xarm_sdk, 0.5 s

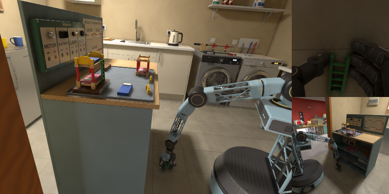R 659 34 24, 1 -1 -100, 94 33 0, 36, tips 0 -31 176, 30 28 178, 0 28 178, -30 27 178. Base. Camera 438 1088 1139, 38 -83 -40, -89 -44 8
arm.set_servo_cartesian([658.6, 34.2, 24.0, 179.8, 0.6, 109.4])
arm.set_gripper_position(198)
arm.move_thumb(0.0, -31.0, 175.9)
arm.move_index(30.3, 27.7, 178.0)
arm.move_middle(0.0, 27.9, 178.5)
arm.move_ring(-30.3, 27.2, 178.3)
base.move(0.0, 0.0, 0.0)

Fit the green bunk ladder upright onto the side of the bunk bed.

arm.set_servo_cartesian([660.2, 26.8, 59.7, 179.8, 0.6, 109.4])
arm.set_gripper_position(115)
arm.move_thumb(0.0, -29.3, 175.2)
arm.move_middle(0.0, 25.0, 177.6)
arm.move_ring(-30.3, 26.3, 178.3)
base.move(-0.2, 0.0, 0.0)
